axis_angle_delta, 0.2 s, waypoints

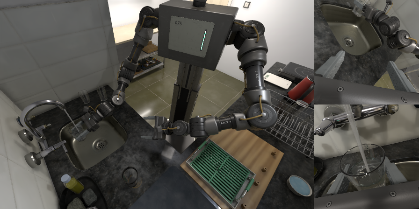R 691 -389 943, 90 -34 -29, -35 -94 0, 64. L 506 -50 1003, 13 -90 -41, -82 -33 46, 90. Base. Camera 876 198 1637, -63 -31 -72, -46 89 3

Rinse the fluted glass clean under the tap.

right position: 0.0 0.0 0.1; rotation: -0.36 -0.93 -0.05 0.1; gripper: 5.5
left position: 0.0 0.0 0.0
base: 0.0 0.0 0.0
